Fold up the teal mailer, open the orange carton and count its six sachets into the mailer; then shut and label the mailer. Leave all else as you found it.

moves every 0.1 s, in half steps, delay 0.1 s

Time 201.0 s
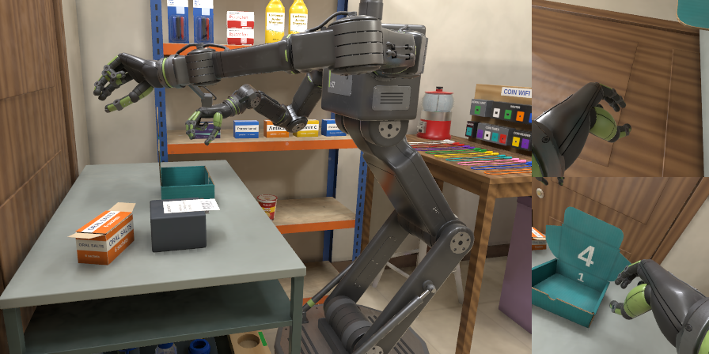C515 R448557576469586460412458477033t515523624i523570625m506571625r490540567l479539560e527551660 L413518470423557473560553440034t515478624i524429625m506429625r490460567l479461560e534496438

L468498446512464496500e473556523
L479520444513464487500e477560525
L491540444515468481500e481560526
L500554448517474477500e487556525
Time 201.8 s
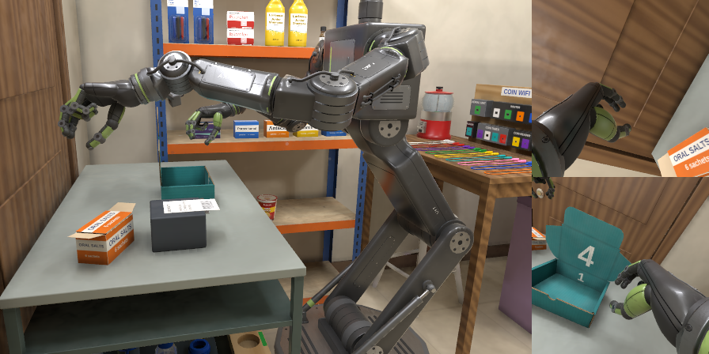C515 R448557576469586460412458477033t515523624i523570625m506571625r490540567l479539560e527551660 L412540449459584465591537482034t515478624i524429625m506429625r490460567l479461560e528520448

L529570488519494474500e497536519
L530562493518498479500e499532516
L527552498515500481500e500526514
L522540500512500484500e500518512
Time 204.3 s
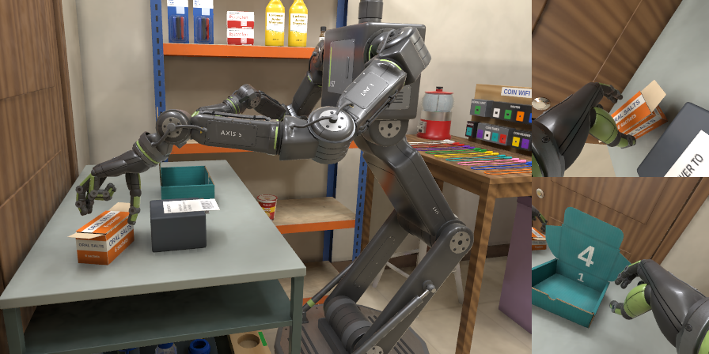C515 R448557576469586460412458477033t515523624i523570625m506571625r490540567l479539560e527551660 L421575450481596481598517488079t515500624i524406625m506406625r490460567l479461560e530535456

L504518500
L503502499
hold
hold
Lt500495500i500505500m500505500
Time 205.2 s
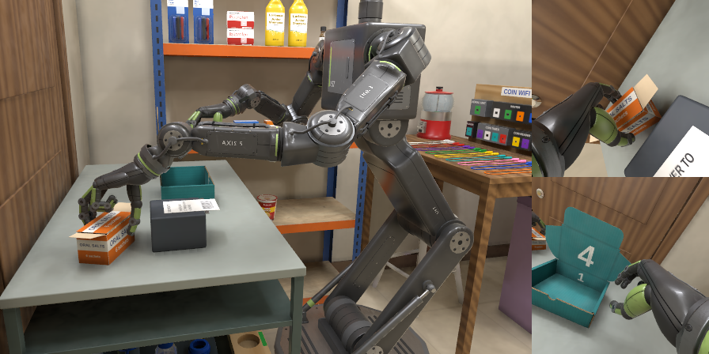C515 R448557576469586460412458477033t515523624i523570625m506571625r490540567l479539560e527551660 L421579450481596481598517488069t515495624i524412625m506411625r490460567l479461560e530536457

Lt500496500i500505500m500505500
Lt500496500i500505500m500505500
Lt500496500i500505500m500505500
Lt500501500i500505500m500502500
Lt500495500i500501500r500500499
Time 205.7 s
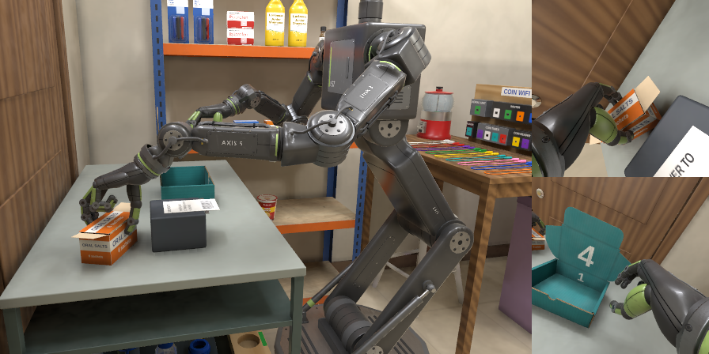C515 R448557576469586460412458477033t515523624i523570625m506571625r490540567l479539560e527551660 L421579450481596481598517488058t515491624i524418625m506417626r490460567l479461560e530536457

Lt501489500i500503500m500504499r500500497l500500498
Lt501483499i499505500m500506499
Lr500500497l501500497
Lt501485498i499508499m500508498r500500497
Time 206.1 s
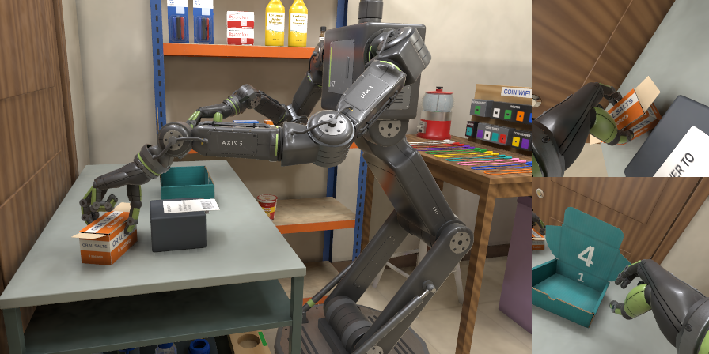C515 R448557576469586460412458477033t515523624i523570625m506571625r490540567l479539560e527551660 L422579450481596481598517488056t515489625i524418626m506418625r490460564l479461558e530536457

Lr500500497l501499497
Lr500500497
Lr500500497l500500498
L502498501r500500497l500500498
hold
L502500501
Lr499499498l500499498
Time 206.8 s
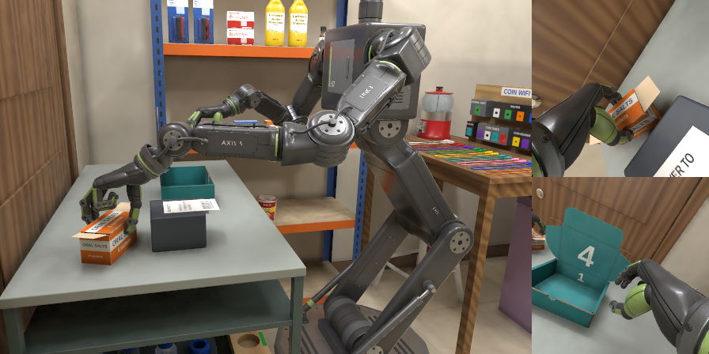C515 R448557576469586460412458477033t515523624i523570625m506571625r490540567l479539560e527551660 L421579450481596481598517488055t515489624i523419625m507419625r490460557l479460552e530536457

hold
L500498500
Lr500498499l500499499
L502492501
L502462501
L503426499
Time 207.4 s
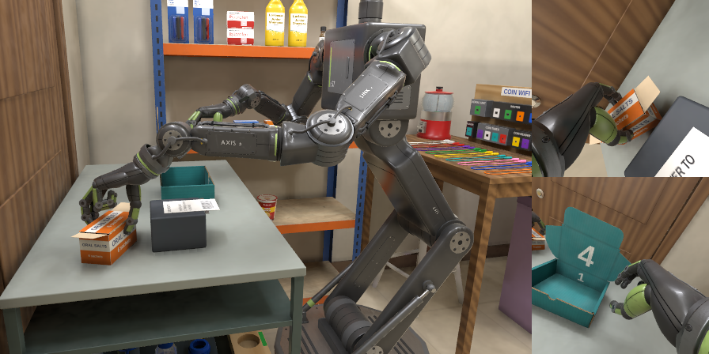C515 R448557576469586460412458477033t515523624i523570625m506571625r490540567l479539560e527551660 L421578450481596482598517488055t515489624i523419625m507419625r490458556l478458551e530535456

L513406506500498500500
L530406517500496500500
L556422531500494500500
L580444546500492500500
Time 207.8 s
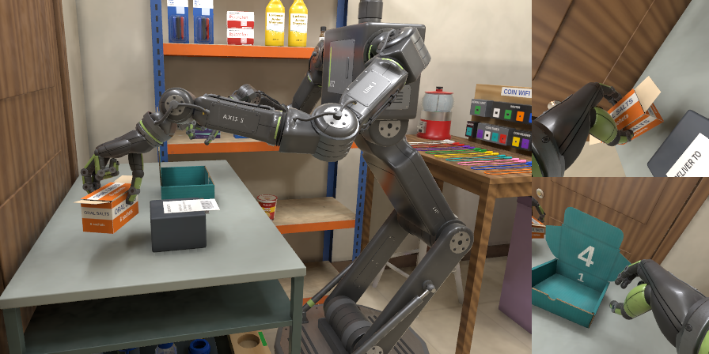C515 R448557576469586460412458477033t515523624i523570625m506571625r490540567l479539560e527551660 L426559453481596481598518490055t515489624i523419625m507419625r490458556l478458551e534532450

L598468555500492500500e558514466
L608482562501490498500e560514469
L611494564501490498500
L611498564501490498500
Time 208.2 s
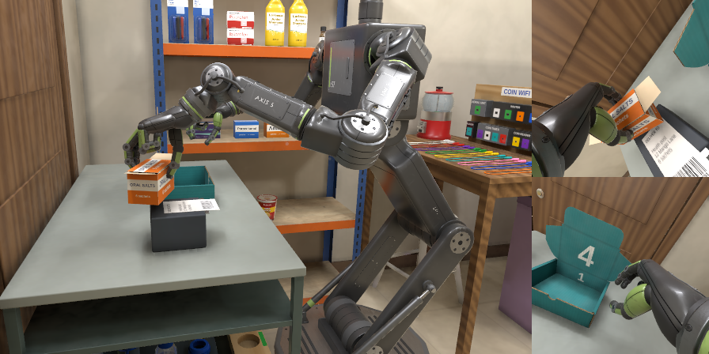C515 R448557576469586460412458477033t515523624i523570625m506571625r490540567l479539560e527551660 L447553465482596479598518497055t515489624i523419625m507419625r490458556l478458551e547536444

L610500566501490498500
L605500570501490498500
L590504579501490498500
L568508591501490498500
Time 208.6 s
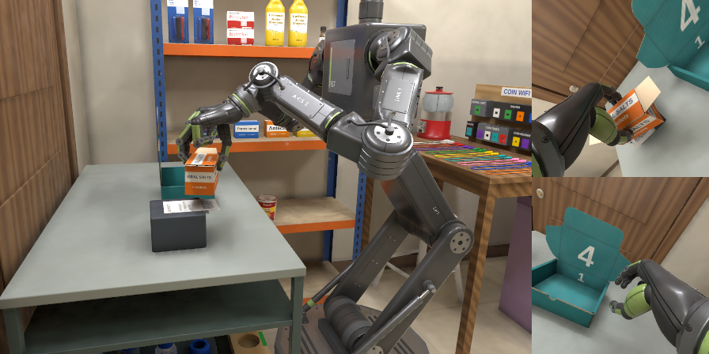C515 R448557576469586460412458477033t515523624i523570625m506571625r490540567l479539560e527551660 L470553480483596478598518504055t515489624i523419625m507419625r490458556l478458551e554541444

L542512605499490497500
L523516619499490497500
L510518625501490498500e424540601
L507518623500490500500e430530605
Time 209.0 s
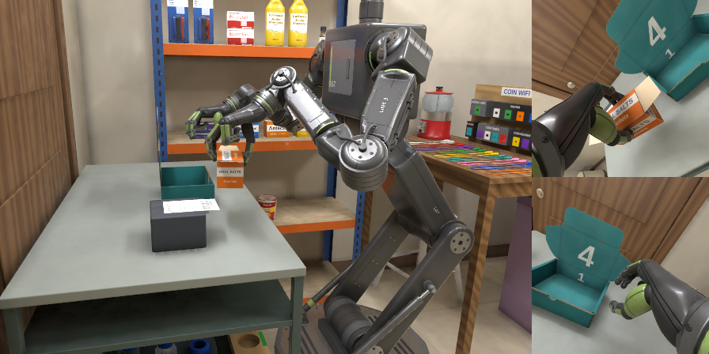C515 R448557576469586460412458477033t515523624i523570625m506571625r490540567l479539560e527551660 L478556500485596477598517511055t515489624i523419625m507419625r490458556l478458551e545549456

L504516605500492500500e453528603
L504516590500494500500e498556625
L506520580501494498500e524562629
L507534585501492498500e520538610
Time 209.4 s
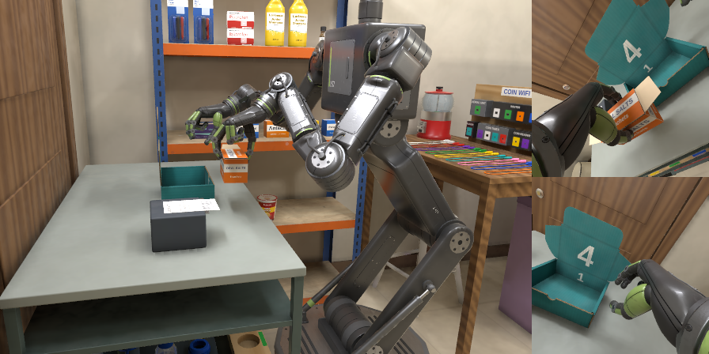C515 R448557576469586460412458477033t515523624i523570625m506571625r490540567l479539560e527551660 L479561526488596477597517518055t515489624i523419625m507419625r490458556l478458551e538561488

L503550595500492500500
L503560585499494502500
L505562567499496502500e497500531
L504554538e487494501
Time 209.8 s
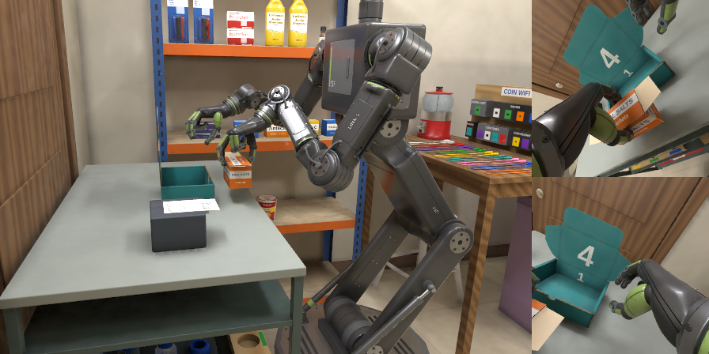C515 R448557577469586460412458477033t515523624i523570625m506571625r490540567l479539560e527551660 L479572545489596475596517524055t515489624i523419625m507419625r490458556l478458551e539563502

L502544515502498501500e496498495
L502526504e502502497
hold
hold
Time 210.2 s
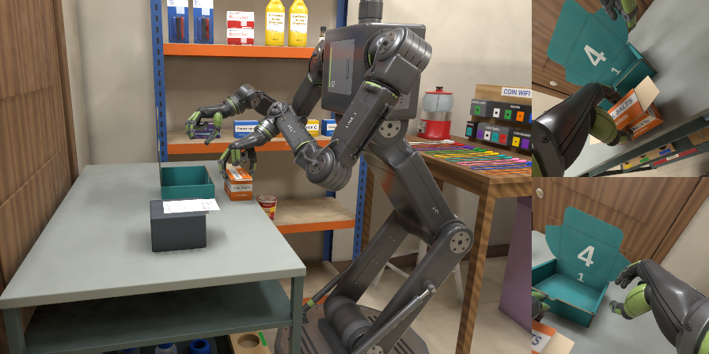C515 R448557576469586460412458477033t515523624i523570625m506571625r490540567l479539560e527551660 L479580549489596475595518525055t515489624i523419625m507418625r490458556l478458551e538563501

L503498499
hold
L501498498
hold
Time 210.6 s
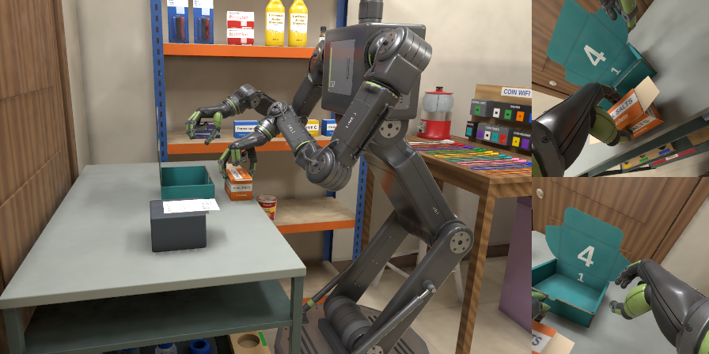C515 R448557576469586460412458477033t515523624i523570625m506571625r490540567l479539560e527551660 L479580549489596475595517525055t515489624i523419625m507418625r490458556l478458551e538563501

Lt501487499i500506500m499506500r500499500
Lt500494500i500503500m500503500
Lt500501500i500499500m500499500r500501500
Lt500503500i500498500m500498500r500501500
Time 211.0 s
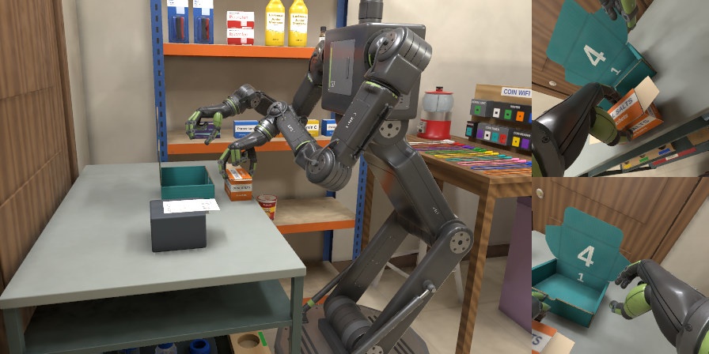C515 R448557576469586460412458477033t515523624i523570625m506571625r490540567l479539560e527551660 L479580549489596476595517525056t515489624i524419625m506418625r490457556l478458551e538563501

Lt500504500i500496500m500496500
Lt500511500i500488500m500488500r500501502l500500502
Lm500490500r500501506l500501503
Lt500506500i500493500m500494500l501502506
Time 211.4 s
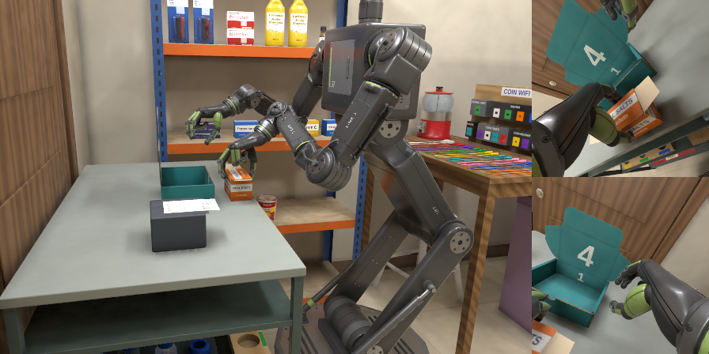C515 R448557576469586460412458477033t515523624i523570625m506571625r490540567l479539560e527551660 L479580549489596475595517525067t514495624i524413626m506412625r490459557l478458551e538563501

Ll500501504
Lr500500502
Lr500500502l500500502
hold
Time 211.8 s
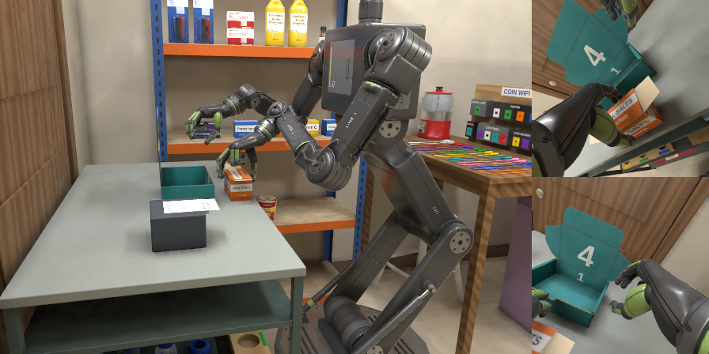C515 R448557576469586460412458477033t515523624i523570625m506571625r490540567l479539560e527551660 L479580549489596475595517525080t514501624i524406626m506406625r490459564l478460558e538563501

Lr500500502
Lr500500502l500500502
hold
hold
L502498497l501501501
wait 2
L503460499e471482498
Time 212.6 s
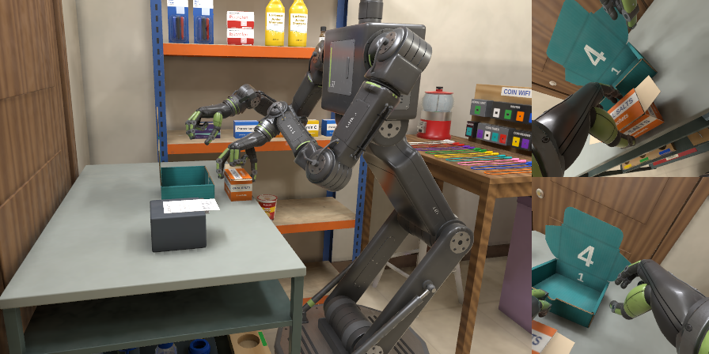C515 R448557576469586460412458477033t515523624i523570625m506571625r490540567l479539560e527551660 L479580549489596475595517525080t514501624i524406626m506406625r490459566l479461560e538563501

L506424499502502501500e482490521
L507416493506506499500e516510539
L508430479509510496500e528516527
L510450462521520497500e523512479
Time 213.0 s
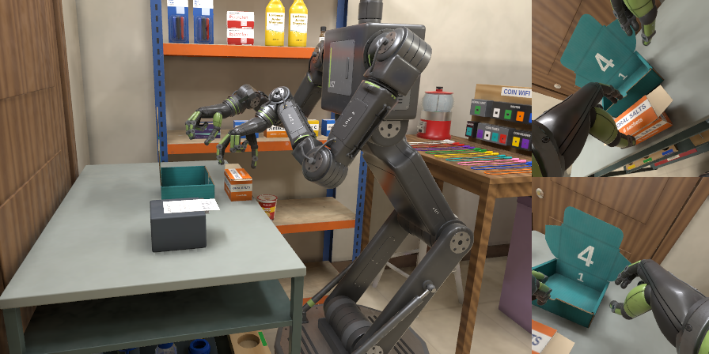C515 R448557576469586460412458477033t515523624i523570625m506571625r490540567l479539560e527551660 L480566548489597479596516522080t514501624i524406626m506406625r490459566l479461560e539563506

R507498493501500503500 L512470444531528496500e531516437
R533504474498500511500 L514484430538532496500e548516414
R561510456495500518500 L515492429541532495500e555508392
R572514451495500523500 L518498435544524498500e566504400
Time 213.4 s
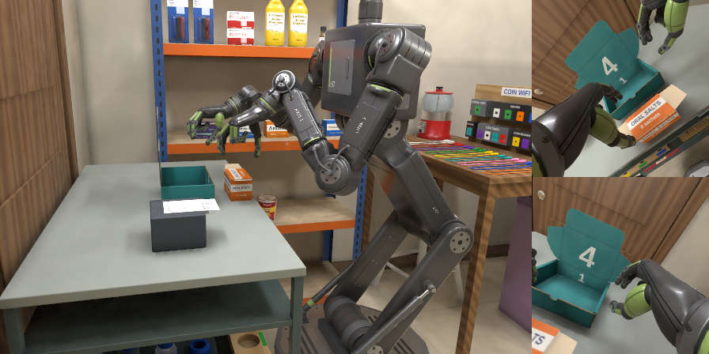C515 R453558573465584459414453478033t515523624i523570625m506571625r490540567l479539560e534556656 L482560537490599506599510504080t514501624i524406626m506406625r490459566l479461560e548566487

R571518455494500525500 L517506444544510498500
R574522459493500526500 L512518455545490496500
R577520461493502526500 L508526465545476496500
R585512467493502529500 L509532470546468494500
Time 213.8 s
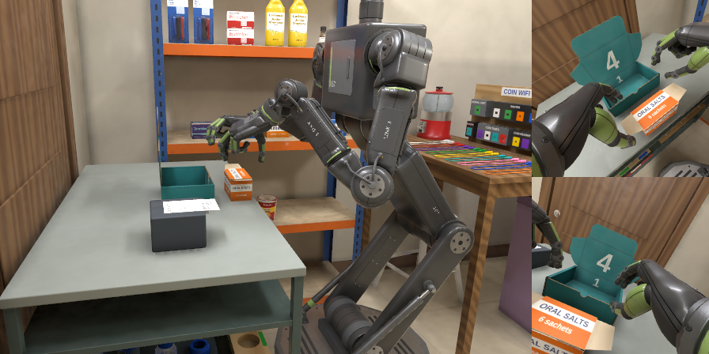C515 R466561564452575455423439480033t515523624i523570625m506571625r490540567l479539560e552564649 L485561527492593535600507502080t514501624i524406626m506406625r490459566l479461560e562568478

R587506472494500527500 L510532473542466494500
R555502485496500517500 L506520483525478497500
R515500495 L500506496507492500500
L496500502
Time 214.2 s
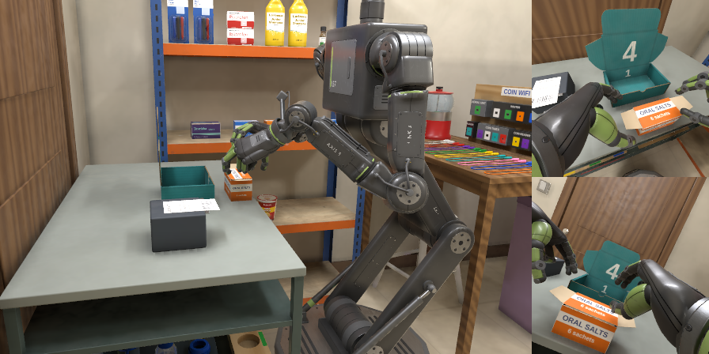C515 R483563558439563453436425484033t515523624i523570625m506571625r490540567l479539560e582563636 L487567523485580559597501524080t514501624i524406626m506406625r490459566l479461560e579571482

hold
hold
hold
R499500497
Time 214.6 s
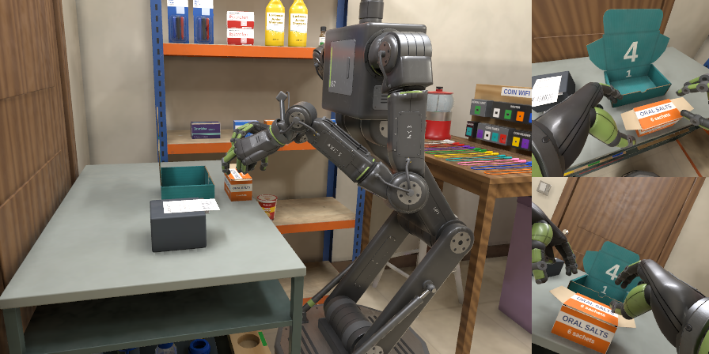C515 R482563558439563453435425483033t515523624i523570625m506571625r490540567l479539560e582563636 L486567523485580558597500525080t514501624i524406626m506406625r490459566l479461560e579571482

R497500498 L499500502
hold
hold
hold
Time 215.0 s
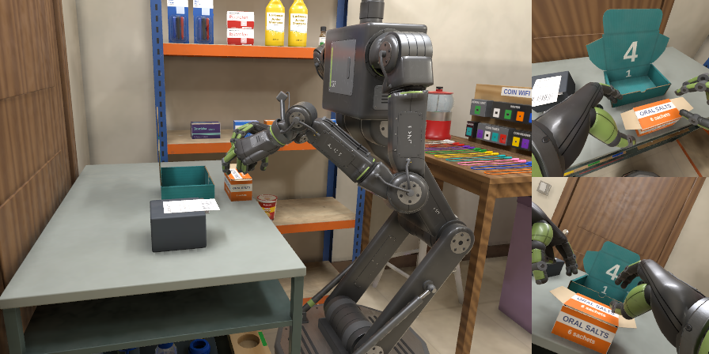C515 R482563558439563453435425483033t515523624i523570625m506571625r490540567l479539560e581564636 L486567523485580558597501525080t514501624i524406626m506406625r490459566l479461560e579571482

Ri500501500
Rt500496501i500506501m500496498
Rt500486502i498517502m499483487
Rt500474501i494527500m499474468
Rt500471498i493526498m500478458
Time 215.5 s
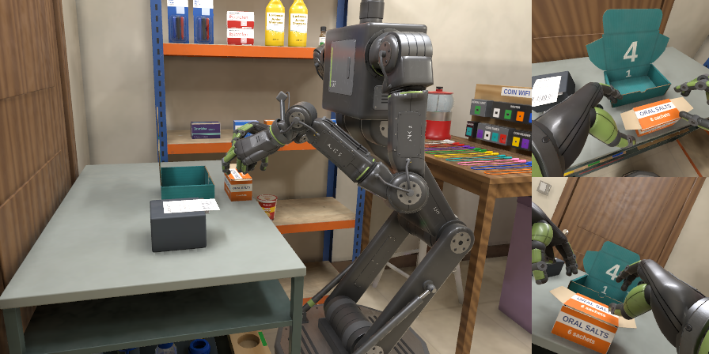C515 R482563558439563453435425483042t515514626i522582627m505559617r490540567l479539560e581564636 L486567523485580558597501525080t514501624i524406626m506406625r490459566l479461560e579571482

Rt501479496i494518496m501490468
Rm501500483
Rt500496499m501500493
Rm500500496
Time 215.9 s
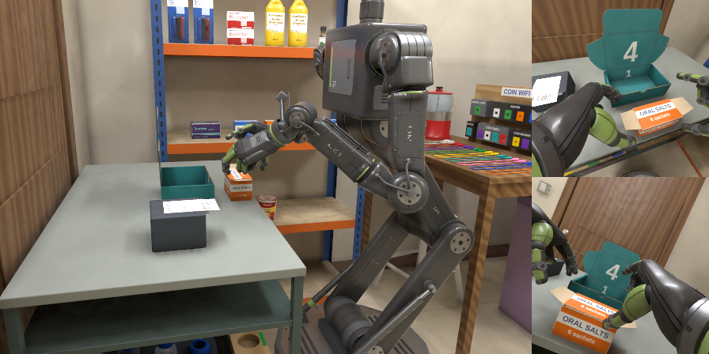C515 R482563558439563453435425483071t515489623i515605624m506544578r490540567l479539560e581564636 L486567523485580558597501525080t514501624i524406626m506406625r490459566l479461560e579571482

hold
hold
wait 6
R501502498t500501500i500498501 L499504502503500499500
R506514490t500511501i499482499 L496526510513500501500
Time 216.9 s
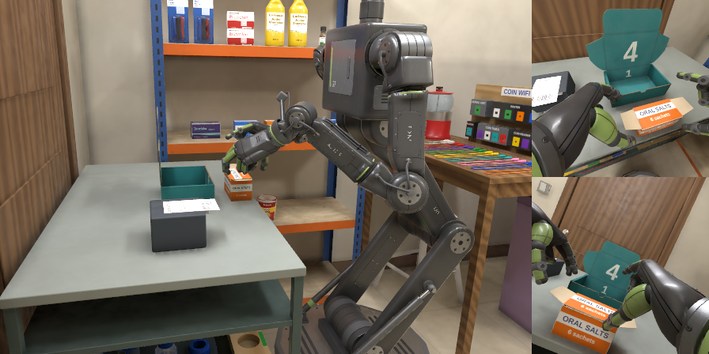C515 R482563558439563453435425483071t515488623i515606624m506543575r490540567l479539560e582564636 L486567523485580559597500525080t514501624i524406626m506406625r490459566l479461560e579571483

R511526483t500513501i500482498 L495548516526502505500
R511532479t500513499i500486495 L494558520529500507500
R508532477t500511493i501488484 L494554525525498506500
R503534476t500513485i501489486 L491544540518500505500
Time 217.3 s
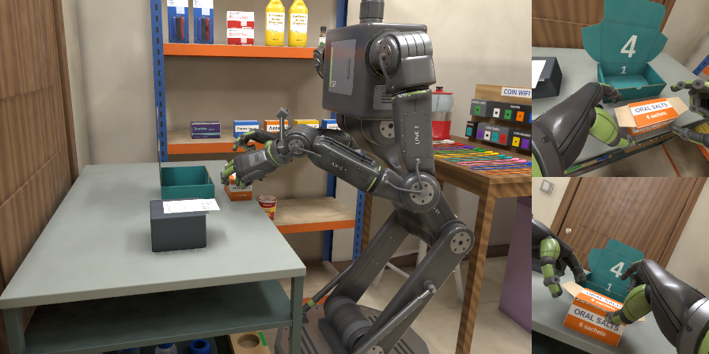C515 R484570553439563453435425483043t515505622i515583618m506543575r490540567l479539560e588563628 L485578529482566573597499524080t514501624i524406626m506406625r490459566l479461560e588571486

R500530478t501511484i500497492 L490530546512500503500
R499518487t500505491i500499497 L492516531
R498506496t500501498i500500499r500500499 L496504510
Rt500506500i501494497m500500498r500500498l500500498
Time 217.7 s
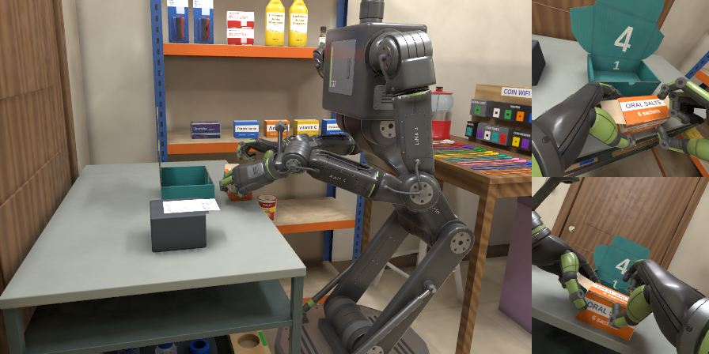C515 R484574550439563453435425483031t516515608i516577608m506543575r490540567l479539560e590563622 L483582535481562576597499524080t514501624i524406626m506406625r490459566l479461560e589572491

Rt500504498i500498499m500500499r500500499l500500499
Rt501510497i501493498m500500497r500500498l500500498
Rt500499498i499502501m500500501r500500501l500500501
hold
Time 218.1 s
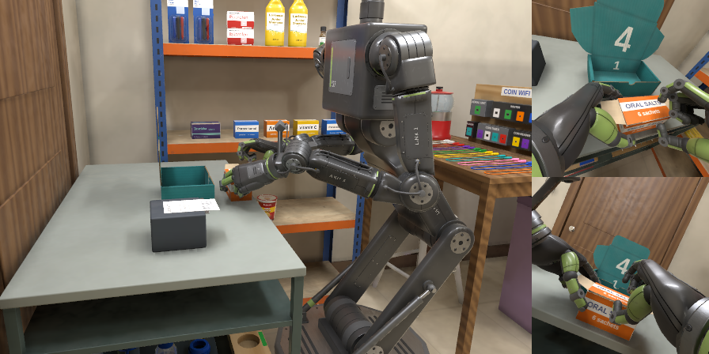C515 R484575550439564453435426483021t516522606i517572606m506543573r490540565l478539558e590563622 L483582535481562576597499524080t514501624i524406626m506406625r490459566l479461560e589572491

R497500501i499504501 L498500499
hold
R499500502
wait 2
Lt501495500i500504500m500505500
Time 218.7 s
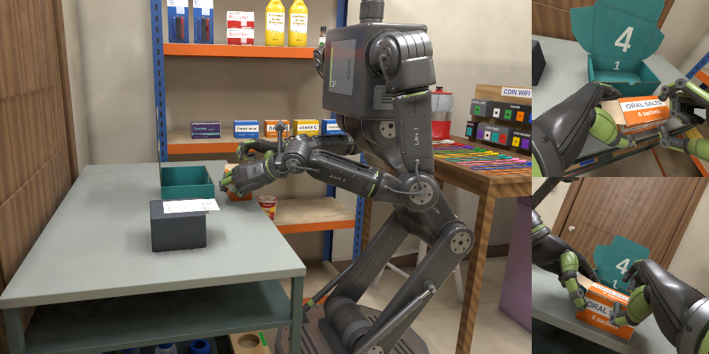C515 R484575551439564453435426483027t516518606i516576607m506543574r490540566l478539559e590563622 L483582535481562576597499524080t514501624i524406626m506406625r490459566l479461560e589572490

hold
Lt500495500i500504500m500505500
Lt500495500i500504500m500505500
Lt500495500i500504500m500505500
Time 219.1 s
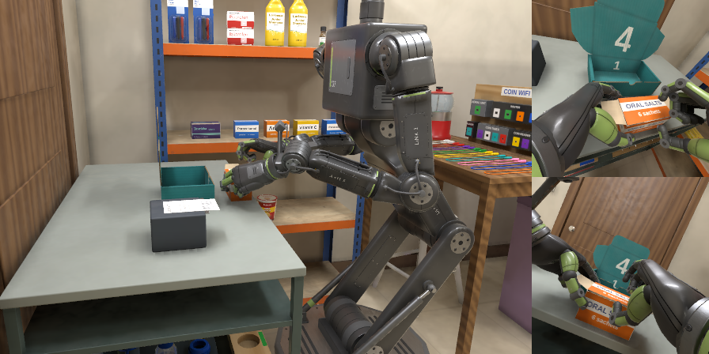C515 R484575551439564453435426483027t516518606i516576607m506543574r490540566l478539559e590563622 L483582535481562576597499524070t515496624i524410626m506411625r490459566l479461560e589572490

Lt500495500i500504500m500505500
Lt500495500i500504500m500505500
Lt500495500i500504500m500505500
Lt500501500i500505500m500501500
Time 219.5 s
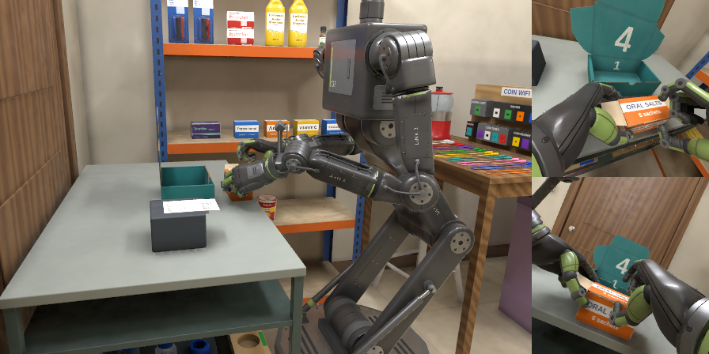C515 R484575551439564453435426483027t516518606i516576607m506543574r490540566l478539559e590563622 L483582535481562576597499524059t515490624i524416626m506417626r490459566l479461560e589572490

Lt500501500i500505500
Li500501500
Lt500492500i500501500m500504499l500500499
Lt501484499i500504500m500507499r500500497l500500497
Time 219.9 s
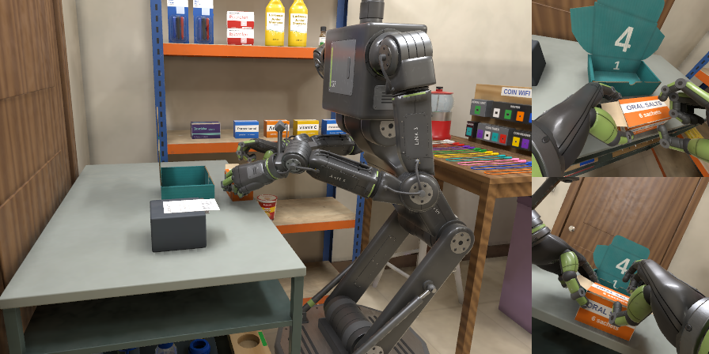C515 R484575551439564453435426483027t516518606i516576607m506543574r490540566l478539559e590563622 L483582535481562576597499524058t515491624i524418626m506418625r490459566l479461560e589572490

Lt501480498i499507499m500509498
Li499508499r500500497l501500497
Lt501482498i499510499m500511498r500500497l501499497
hold
Lr499500497l500500498
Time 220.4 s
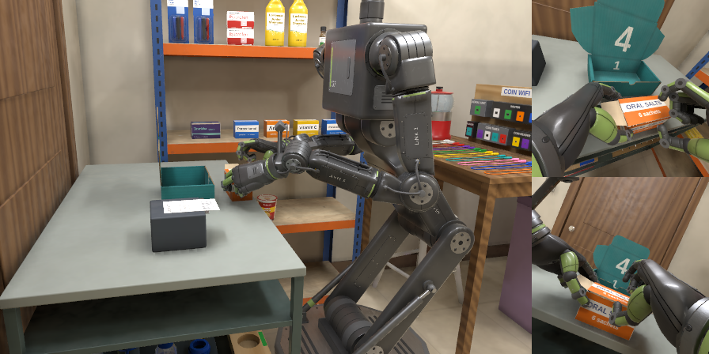C515 R484575551439564453435426483027t516518606i516576607m506543574r490540566l478539559e590563622 L483582535481562576597499524054t515488624i524419625m507419625r491460561l479460555e589572490

Lr499500497l500500498
R496504500500498500500
R491512499500494500500 Lr500499498l500499498
R487512499500494500500
R483506496 L497500501
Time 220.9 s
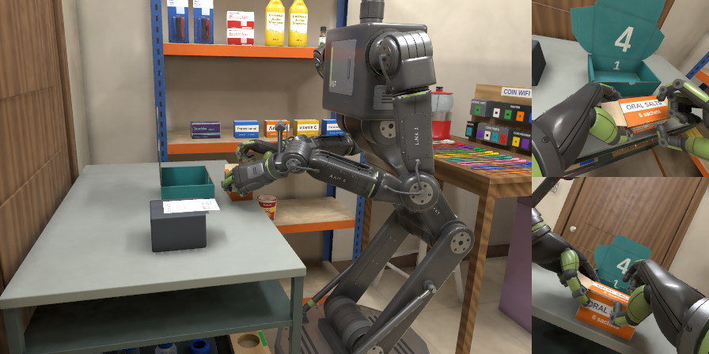C515 R483576550440563451436425482027t516518606i516576607m506543574r490540566l478539559e588564624 L483582535481562576597499524054t515488624i524419625m507419625r490460558l479460553e589572490

R486496496 Lr500499499l500499499
R492488497
R494480498
R494476498 Lt499482497r500499499l500499499
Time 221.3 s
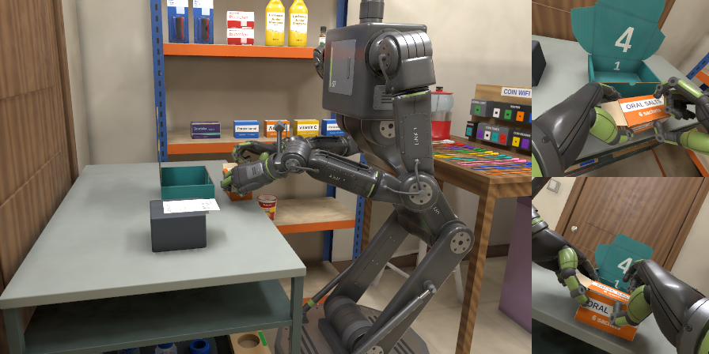C515 R481575550441564451436426481028t516517606i516576607m506543574r490540566l478539559e583566626 L483582535481562576597500525055t517488625i523419625m507419625r490458557l478459551e589572491

R494474498e473506520
R491474499e470506521 Lt497482497
R489472498e470508514
R486472496e467508510
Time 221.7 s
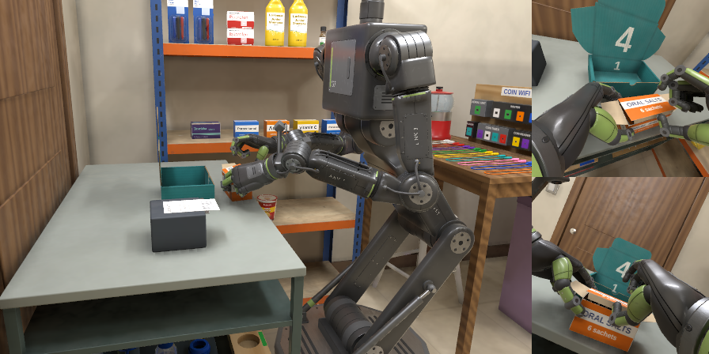C515 R479570549441563451436426481027t516517606i516576607m506543574r490540566l478539559e577567630 L483582535481562576597499525054t517487624i523418625m506419625r490457556l478458551e589572491

R480472494500500496500e451510514
R474476493503500488500e427512517
R465482492505500482500e411514512 Lt496483498i500510499
R457486489506500480500
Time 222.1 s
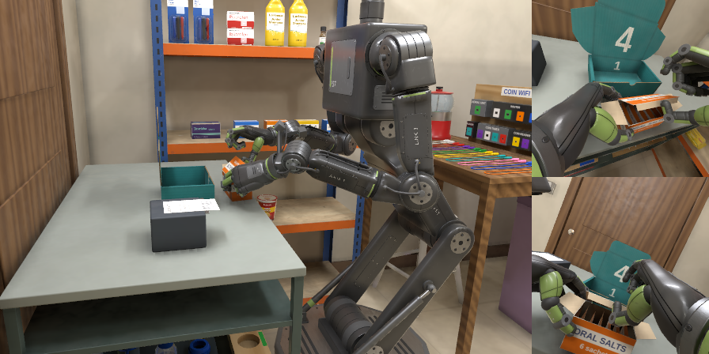C515 R476564548443566451433428481027t516518606i516576607m506543574r490540566l478539559e567569633 L483582535481562576597499525054t517487624i523418625m506419625r490457556l478458551e589572491

R450492485507498481500t500499501
R446504484507498481500 L502500501
R446520484507500481500t499497501
R450532485508502479500t498494501
